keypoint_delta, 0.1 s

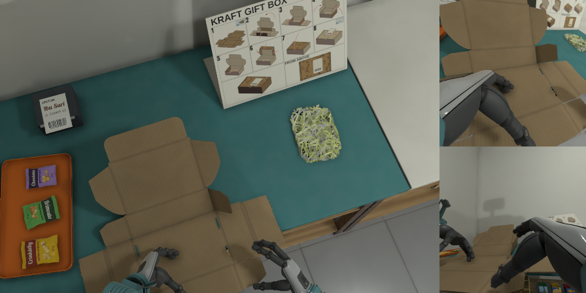R 98 1275 186, -91 34 25, -3 -65 76, 96, tips 15 -12 123, 21 106 124, 4 106 125. L -107 1297 181, 72 70 -4, 32 -38 -87, 96, tips 12 26 116, 21 -98 126, 4 -98 125. Base. Camera 1338, 0 93 38, 100 0 0

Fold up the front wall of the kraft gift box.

R481532446495493547515465518t500500500m500500500 L499513502500497499504501488t500500500i500500500m493472494 B500500500
